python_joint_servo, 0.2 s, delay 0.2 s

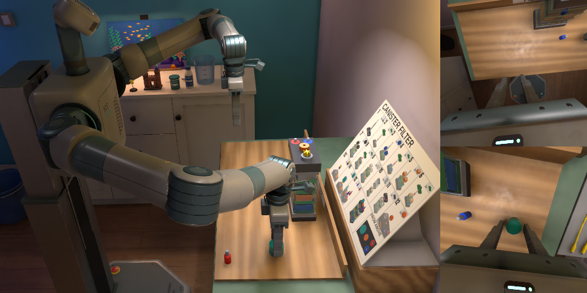R joints 95 40 -115 100 -89 68 59, 610 -240 844, -1 0 -100, -1 -100 0, 56. L joints 105 39 -92 120 103 -91 -98, 506 158 1050, 0 0 -100, 3 -100 0, 37. Torso joints 696. Base. Camera 513 -1119 1720, -5 85 -52, 100 2 -5
right.servo_j([1.666, 0.694, -2.006, 1.742, -1.560, 1.192, 1.037])
right.gripper.move(0.056)
left.servo_j([1.824, 0.685, -1.604, 2.087, 1.799, -1.582, -1.708])
left.gripper.move(0.037)
torso.move(0.696)
base.move(0.000, 0.000, 0.000)

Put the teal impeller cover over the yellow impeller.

right.servo_j([1.667, 0.697, -2.007, 1.750, -1.569, 1.187, 1.045])
right.gripper.move(0.039)
